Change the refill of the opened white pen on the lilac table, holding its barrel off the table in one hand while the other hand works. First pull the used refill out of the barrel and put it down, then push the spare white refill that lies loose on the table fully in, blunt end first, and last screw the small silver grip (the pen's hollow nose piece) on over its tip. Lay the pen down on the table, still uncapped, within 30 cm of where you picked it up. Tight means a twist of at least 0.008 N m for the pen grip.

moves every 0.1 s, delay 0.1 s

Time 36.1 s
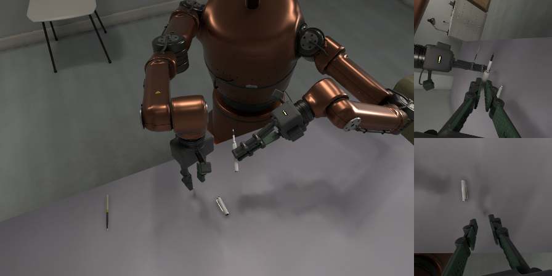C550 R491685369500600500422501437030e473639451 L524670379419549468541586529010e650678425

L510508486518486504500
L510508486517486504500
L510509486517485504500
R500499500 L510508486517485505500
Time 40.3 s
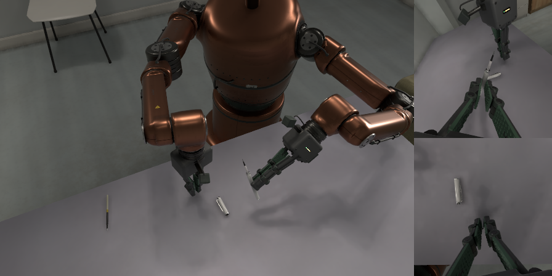C550 R491693369500600500422500437008e469643451 L535679364429558460495552585010e652676426

R517457509491500494500
R526461514487500490500
R532463517485500486500
R536465519483500484500
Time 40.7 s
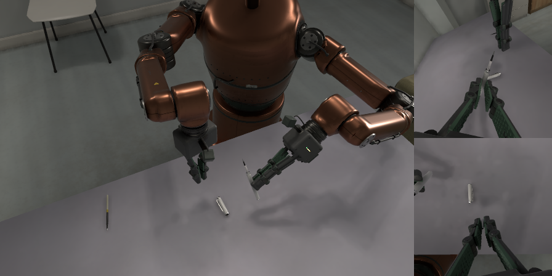C550 R497678372508599488422499438008e455639455 L535679364429558460495552585010e652676426

R538465519483500484500
R538465519483500484500
R538465518483499485500
R535470516484499486500
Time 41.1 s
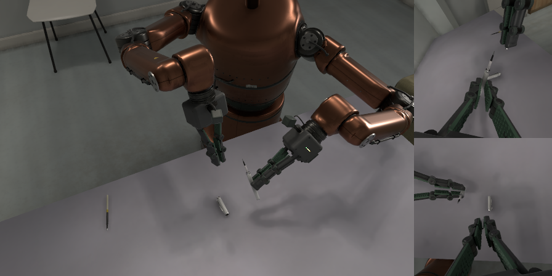C550 R511666378525591468422500438008e441640461 L535679364429558460495552585010e652676426

R530477512487499488500
R522488507492500491500
R514496502495500495500
hold
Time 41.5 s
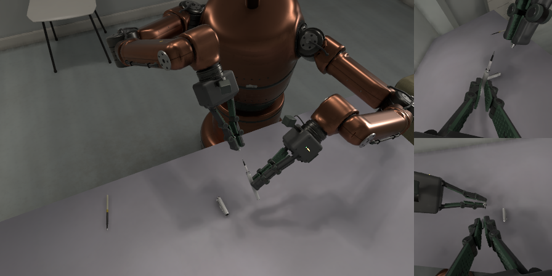C550 R521658382537581455422501438008e436642463 L535679364429558460495552585010e652676426

R502501499
hold
R500500500
hold
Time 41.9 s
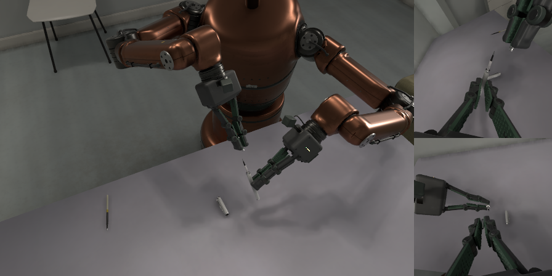C550 R521659382538580454422501438008e436643463 L535679364429558460495552585010e652676426

hold
R499498498
R498498494
R496497488
R496497485
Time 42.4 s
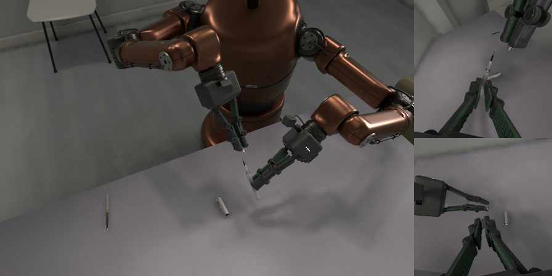C550 R521658380538580454422501437008e437643462 L535679364429558460495552585010e652676426

R497499486499500500500
R500502489
R503506492
R504509493
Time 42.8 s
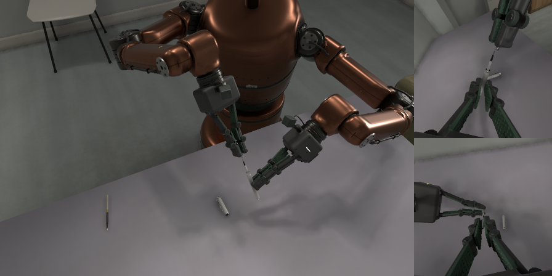C550 R521659375538580453422500437008e439643461 L535679364429558460495552585010e652676426

R504510494
R503508495
R502505497
R502502499
